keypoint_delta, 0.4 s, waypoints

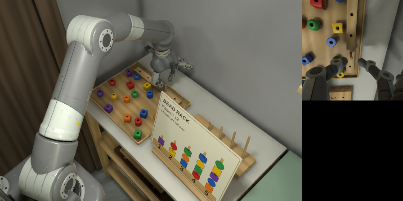R 17 1024 963, 7 100 5, 75 -9 65, 25, tips 0 -25 176, 30 124 157, 0 23 178, -30 125 157. Base. Camera 1116, -4 77 64, 100 5 0

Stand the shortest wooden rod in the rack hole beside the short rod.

R499521500508499506493500493t500504500i500500500m500495500r500499501 B500500500
